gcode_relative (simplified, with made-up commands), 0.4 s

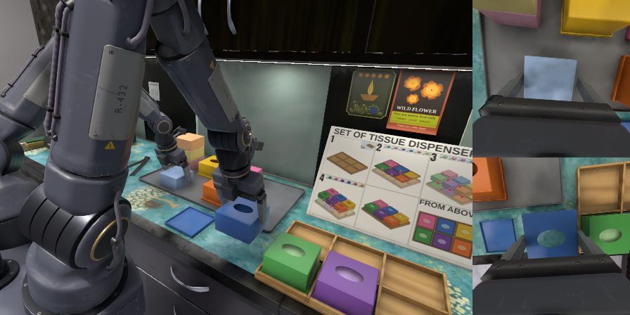R 390 -284 111, 30 0 -95, 1 -100 0, 100. L 545 107 38, 29 0 -96, -1 -100 0, 107. Base. Camera -81 -565 462, 78 51 -36, 55 -83 3

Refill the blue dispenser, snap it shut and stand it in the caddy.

T1 G91 G1 X0.0 Y0.0 Z0.0 A0.0 B0.0 C0.0 S86.0
T2 G91 G1 X0.0 Y0.0 Z0.0 A0.0 B0.0 C0.0 S85.0
